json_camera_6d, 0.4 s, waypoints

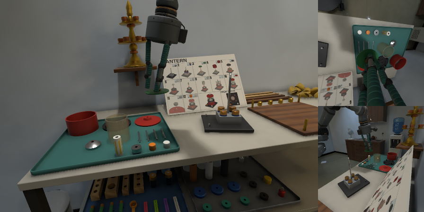R -16 -68 529, -17 93 33, -58 18 -80, 28. Base. Camera 286, -7 -95 -30
{"arm": {"position": [-0.016, -0.068, 0.529], "rotation": [0.799, 0.323, -0.507, -0.577, 0.177, -0.797], "gripper": 0.028}, "base": [0.000, 0.000, 0.000]}

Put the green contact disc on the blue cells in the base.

{"arm": {"position": [0.122, -0.112, 0.543], "rotation": [0.797, 0.307, -0.520, -0.586, 0.184, -0.789], "gripper": 0.022}, "base": [0.000, 0.000, 0.000]}
